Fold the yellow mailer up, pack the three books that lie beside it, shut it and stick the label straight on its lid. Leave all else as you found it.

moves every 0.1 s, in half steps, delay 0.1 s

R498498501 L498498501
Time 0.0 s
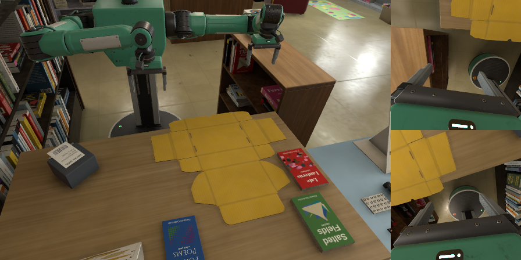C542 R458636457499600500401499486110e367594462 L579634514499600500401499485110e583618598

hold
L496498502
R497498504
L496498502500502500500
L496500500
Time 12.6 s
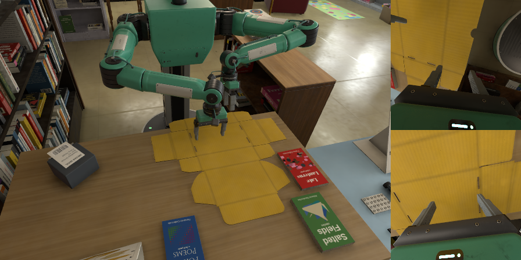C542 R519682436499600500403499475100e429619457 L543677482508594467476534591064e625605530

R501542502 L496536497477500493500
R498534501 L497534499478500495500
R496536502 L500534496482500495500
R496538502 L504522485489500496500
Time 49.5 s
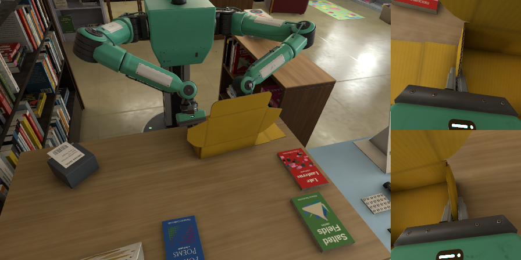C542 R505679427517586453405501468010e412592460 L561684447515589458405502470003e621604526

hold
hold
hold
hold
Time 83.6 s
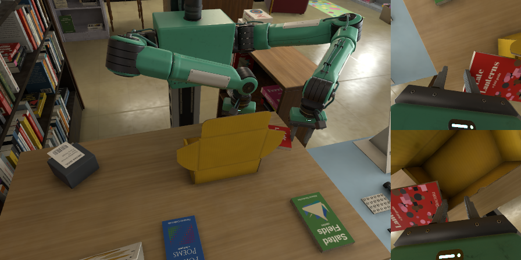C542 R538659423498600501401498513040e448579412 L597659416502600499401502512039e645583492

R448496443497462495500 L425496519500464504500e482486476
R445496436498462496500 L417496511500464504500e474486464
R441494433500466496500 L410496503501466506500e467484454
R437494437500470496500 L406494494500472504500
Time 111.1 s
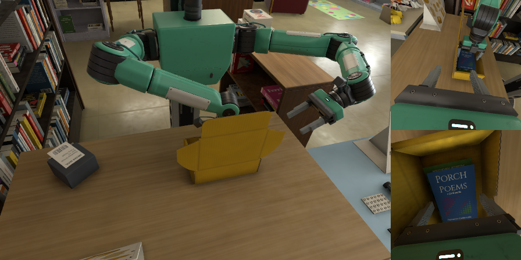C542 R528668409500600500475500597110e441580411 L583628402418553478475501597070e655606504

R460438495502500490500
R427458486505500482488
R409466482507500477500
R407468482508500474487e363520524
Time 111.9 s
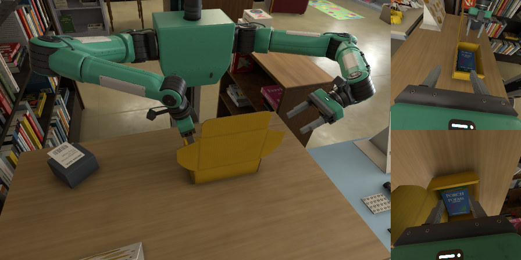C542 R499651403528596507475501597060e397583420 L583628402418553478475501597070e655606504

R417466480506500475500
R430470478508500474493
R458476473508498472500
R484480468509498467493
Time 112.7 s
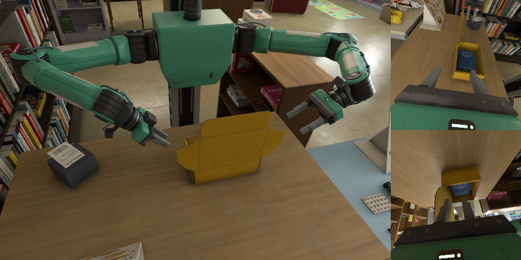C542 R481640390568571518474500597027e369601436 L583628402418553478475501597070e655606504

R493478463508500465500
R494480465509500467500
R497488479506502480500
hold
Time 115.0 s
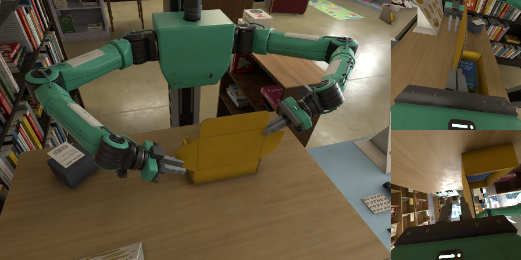C542 R496648370582553522475499597020e383611423 L558632395418553480475499597003e648605489

R504498545500500500522
R511498550
R523498547500500500506
R538498542
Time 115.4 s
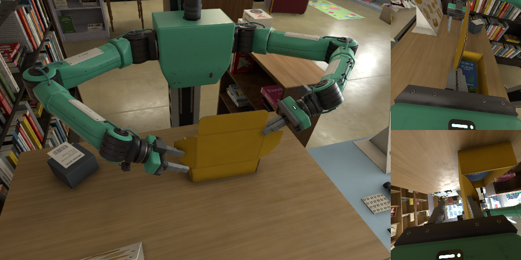C542 R497647377582553521475499597053e380610425 L557632396418553480476499597003e648605489

R548498535500500500496
R553498528
R556498520500500500465
R554496512e541494474
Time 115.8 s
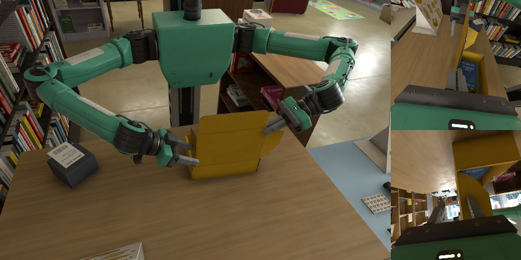C542 R505648384582553522475499597055e383609423 L558632396418553480476499597003e648605489

R548496499e540492476
R530498497
hold
R500496500
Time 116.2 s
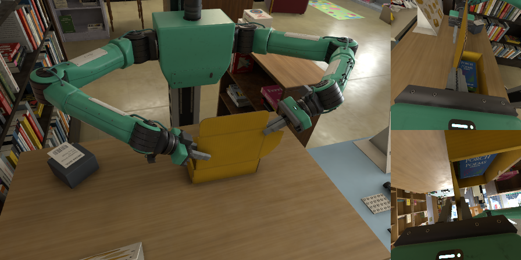C542 R515648385582553522475499597021e389608419 L557632395418553479475499597002e648605489

R498498501499502498479
hold
R500498500
R502498499500502500500
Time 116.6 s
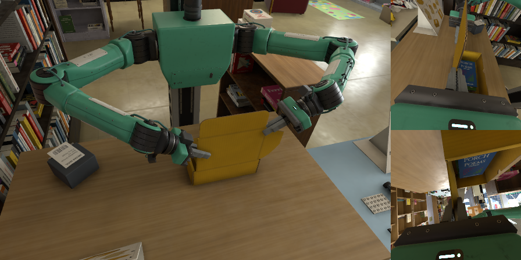C542 R515648385582553522474499597008e389608419 L557632395418553479475500597002e648605489

hold
hold
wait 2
L501496502500500500520
L508492503
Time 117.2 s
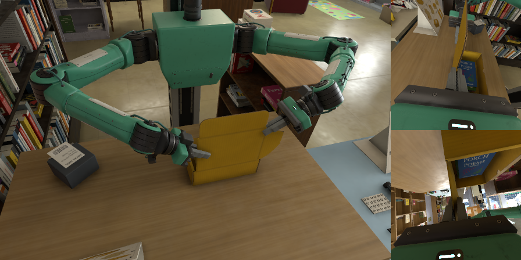C542 R515648385582553523473499596008e390608419 L557632395418553479475500597002e648605489

L538474510
L570460515e515492531
L588468504e512496525
L589492486e505504511
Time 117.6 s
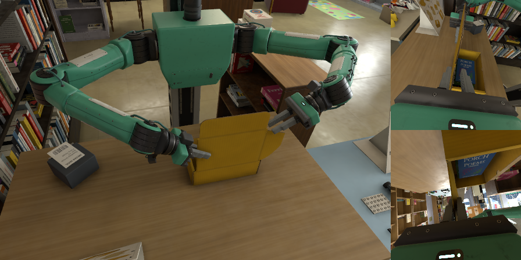C542 R515648385582553522474499597008e389608419 L565627397418553479475500597022e650604493

L567530477
L538564477
L503586483
L480588492500500500513e492536479
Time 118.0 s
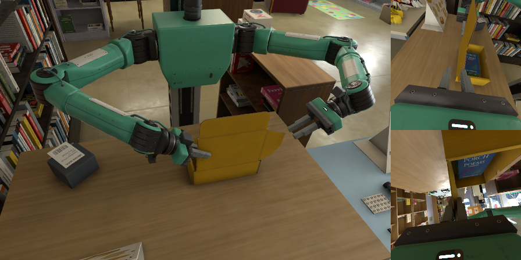C542 R515648385582553522475499597008e389608419 L580633392418553479475499597022e651608494

L467560514e497518499
L465526533499500498518
L461508539
L456504532500500500508
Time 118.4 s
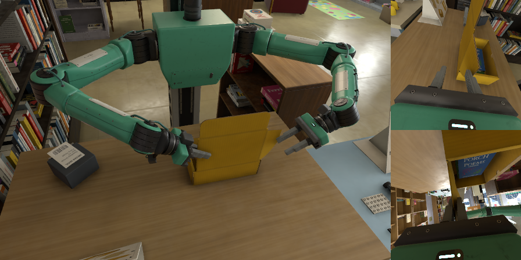C542 R515648385582553522474500597007e389608419 L573646395418553479475500597051e652613495

L448504521
L444500509500500500496
L442498499e486494471
L445498491499500498461e484492466
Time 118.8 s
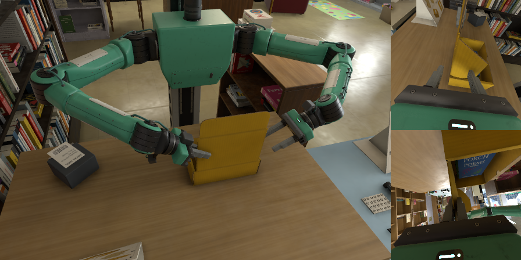C542 R515648385582553522474499597007e390608419 L564647399417553479475499597059e651613494

Re504496498 L449498482e478492459
L460498477
L473498486500500500479
L488498494
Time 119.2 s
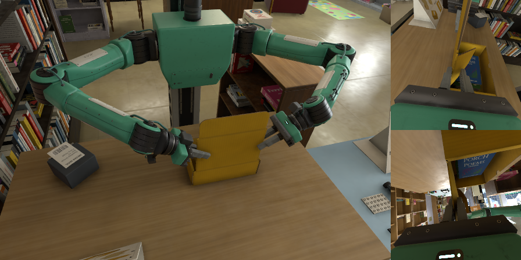C542 R514648385582553522474499597008e389608419 L554647395418553479475500597020e648611487

hold
hold
hold
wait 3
R485486496500504500528
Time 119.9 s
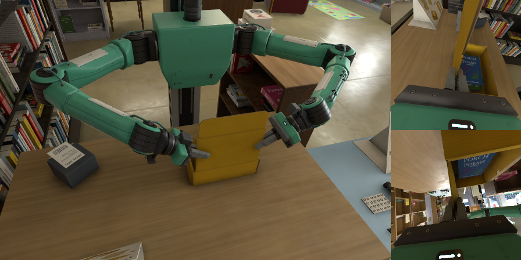C542 R514648385582553523473499596007e389608419 L553647394418553480476500597005e647611486

R462472490
R441452479498504501500
R437442475498502505496
R457434456495502518500
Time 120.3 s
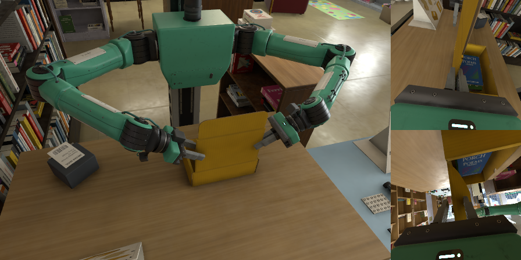C542 R507642382582553522475499597035e385606422 L553647394418553479475500597005e647611486

R482432444493500528500
R510434457494498534500 L501498502
R528442475495500536500e577418476 L500498504496500500500
R538444491495500536500e585418479
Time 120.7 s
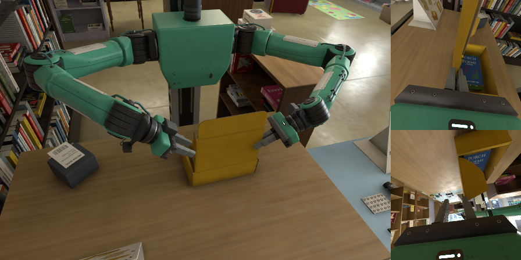C542 R502628372571567520475498597031e390595420 L553647394418553479475500597005e647611486

R542446500497498535500 L501498506493498499500
R552458511500498533500 L501498506
R567470523501498530505 L500498504496500500500
R579482535501498526500 L498498505495500498500
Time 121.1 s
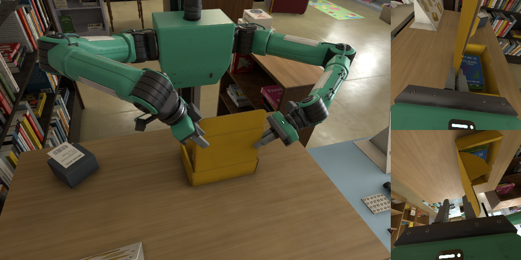C542 R513617372549585520475492597031e414576416 L553647395418553477475504597005e648611487

R584490542504498522504 L498498505495500498500
R585492543504498522500e612470497 L498498505495500498500
R582492545504498522506e611472504 L498498505496500500500
R561498553504498518500
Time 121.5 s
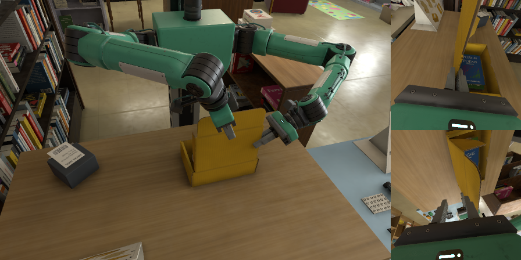C542 R529615379535591523475485596040e431571415 L552647396419553475475507597005e648611488

R534506557502498514506
R517512558502496513500
R513518558503498510512
R505534553508498507500 L498498496500498500500
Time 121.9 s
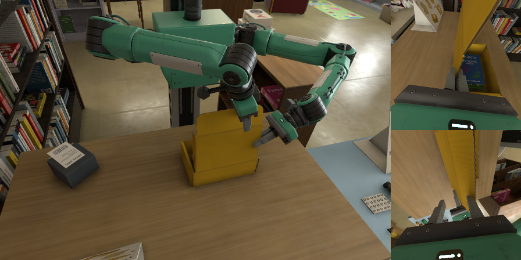C542 R539616390522594525476480595052e442567417 L552647397419553475476509597005e649611489

R497548544511500504503
R492560530512502501500
R494566520511502499491e498530486
R497568508510500502500
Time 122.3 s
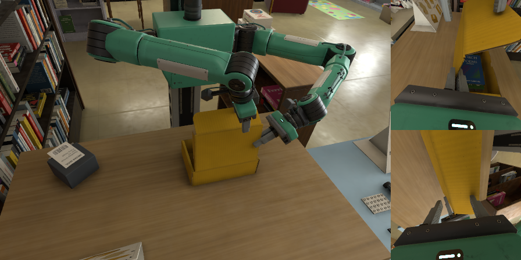C542 R539625398518593531476473593066e442570415 L553647397419553475477510597005e648611488

R499564498507500501500
R499542498504500500500
hold
hold
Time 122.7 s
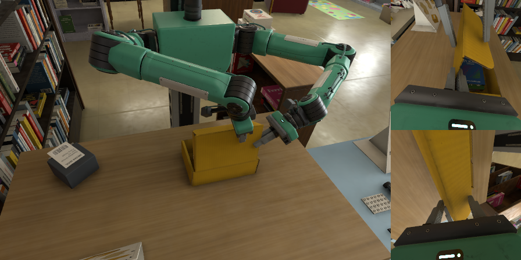C542 R539636399517591537476467591058e444576413 L553647396419553475476509597005e648611488

R490508507490500498500 L523490507503496501524
R482510513483498497500 L548484512503496501516
R480512518477498498500 L562496510503502501500e515510526
R479514521473498500500 L556522497506510504482e502520504
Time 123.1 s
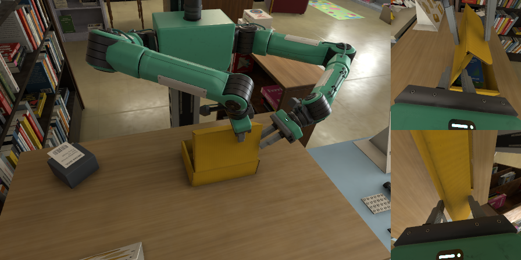C542 R538637401517593533476472593058e441574414 L558646397419553474475509596025e650612492

R482516522474498501500e488484508 L542554477509516505500e485536469
R484520523475498503500e495470518 L523574465510522506495e469558444
R485524525472498502500 L489574463508518507500e461560437
R484528527469500504503 L457568472505510506500e460570448
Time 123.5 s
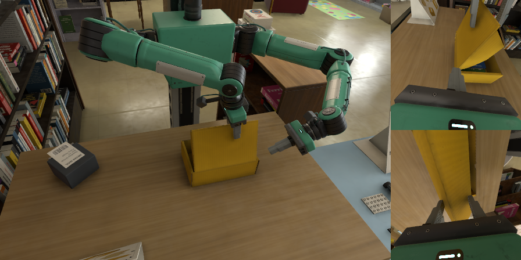C542 R536640406516598515475490596058e438567417 L568656393415551487486503599000e648619488

R485530529469500504500 L431558476500504504500e460562453
R489532528467500505500 L423552484500502504500e463546460
R490534525466500503500 L444528503e482522482
R490536525466502503500 L475508521
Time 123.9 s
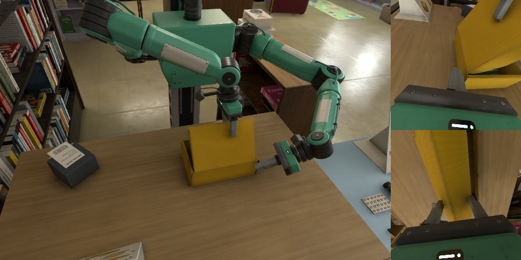C542 R534646412512598488475515596062e443553425 L553670388412547493492499600000e639632477

R491538522466504503500 L494498520
R492540520465504501500
R494538514468502498500 L499500503500500500500
R494536512476500496500
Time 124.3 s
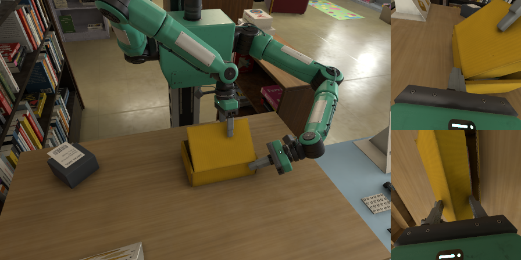C542 R532654417511592462477539589062e456544435 L552671391412547492491500600000e640632479

R494534510500500500500
R494530510520500506500
R495518504520500504500
R497508504512500501518e493514486
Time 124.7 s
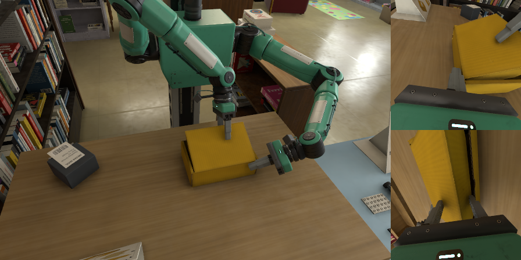C542 R532660419510592462476539589062e458546433 L552671391412547492491500600000e640632479

R496504511518500505500
R493506521528500508516
R490512525533500509500
R491520527532500507500
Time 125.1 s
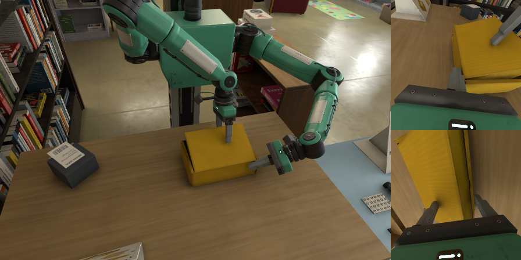C542 R531662421506597475475526593089e455550429 L552671391412547492491500600000e640632479

R493526519520500506500
R495526509
R497518504
hold
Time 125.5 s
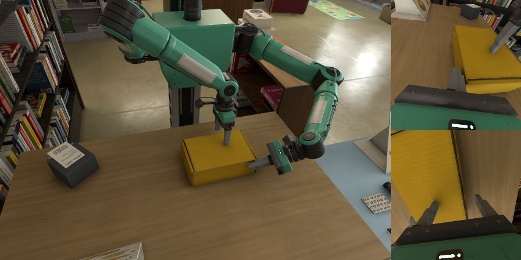C542 R530667424502599490474511596088e453558423 L552671391412547492491500600000e641632479

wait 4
L496498502
hold
hold
hold
R499486503500500500495 L532480498501498488500
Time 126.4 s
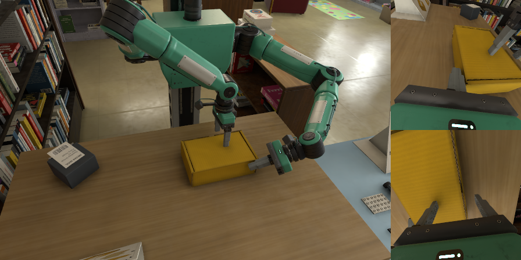C542 R530668424502599490474510596088e454558423 L552671391412547492491500600000e640632479

R496474502500500500487 L564462496503494479500
R494468501500502500500e486484507 L557458504502492472500e519436513
R487468502500506500485 L528468513506490471500e513434509
R476468501500512500500 L514470515506488471500e509434505
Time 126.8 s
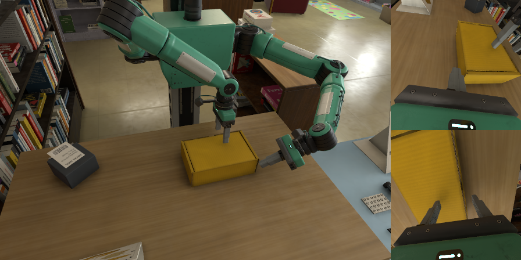C542 R530663424502599490475510596065e451555425 L563664391421560490487500599000e644620482

R465468497500518500485e467482509 L511472519507488468500e504440505
R462468496500520500500 L511472519507490468500e502444504
R463468498500522500485 L511470519506490471500e499444503
R462472499500522500500 L512474521508488470500e496446502
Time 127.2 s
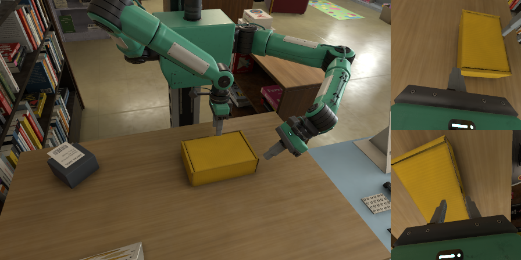C542 R524656424501599490486510599045e445551427 L565659394435575487479499598000e645610483

R463472498500520500500 L511474519506488471500e492448497
R478480500 L503480512504494480500
R490494503500504500500
hold
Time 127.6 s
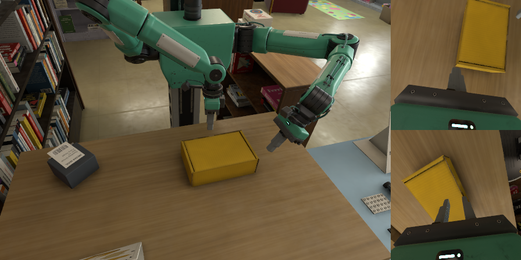C542 R517651424500599490500510599030e438547430 L568654397452587485471500596000e645599484

L500498500
hold
hold
R499496503 L495496504
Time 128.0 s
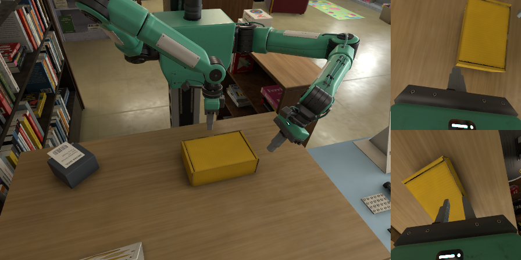C542 R517652423500599490500510599030e438547430 L568654397452587486472500596000e645599484

R499496503
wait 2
L496498502
hold
R496496502 L496496502
R496490502 L498490501
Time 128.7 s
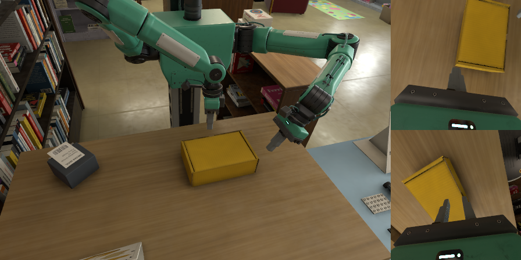C542 R517651424500599490500510599030e438547430 L568654398452587486472500596000e645599484

R498482501e501488497 L498482501e498484496
R498474501e505478496 L498474501e498474496
R498468501e505470496 L496466502e498468496
R496462502e501466497 L497460504e498466496
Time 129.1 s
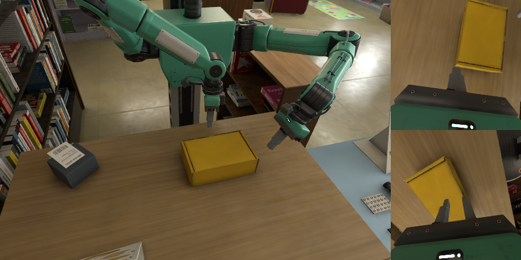C542 R517647423500599490500510599030e438542431 L568650397452587486472500596000e645594484

R498452501e499462498 L498452501e498460496
R499448503e497460499 L498448501e498458496
R498452501e499462498 L498450501e498458496
R496458502e500464496 L499456503e498460496
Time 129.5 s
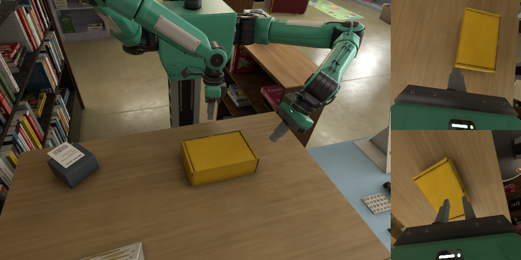C542 R517638424500599490500510599030e437535431 L568641397452587486472500596000e645587484

R496458502e500462496 L498456501e498460496
R498456501e501460497 L496456502e498460496
R498458501e503462496 L496458502e498462496
R497458504e503462496 L499458503e498462496
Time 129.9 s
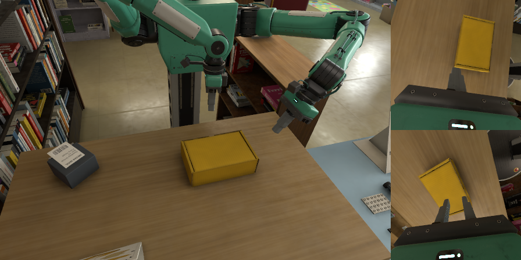C542 R517629423500599490500510599030e437526431 L568632397452587486472500596000e645578484

R497456504e501462497 L498456501e498460496
R498458501e501462497 L498456501e498460496
R498460501e502464495 L496460502e498462496
R498458501e502462495 L496456502e498460496
